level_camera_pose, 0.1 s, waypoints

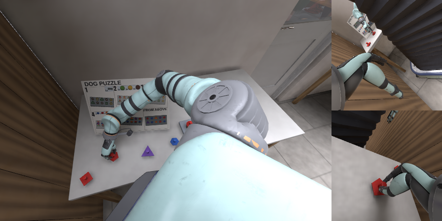R -244 680 231, 0 100 0, -44 0 -90, 4, tips 13 26 104, 13 50 105, 6 36 59. L -239 660 -310, 0 100 0, 5 0 -100, 81, tips 13 10 103, 18 -89 104, 3 -90 105. Base. Head -55 52. Camera 1475, 2 80 60, 100 -3 0
R439670308500600500456500410004t500500500i500500500m500500500 L440665173500600500505500400081t500500500i500500500m500500500 B500500500 E500500

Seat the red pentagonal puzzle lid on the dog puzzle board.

R439665308500600500464500407000t501514496i502487495m500500496 L440665173501600501505501400081 E502499
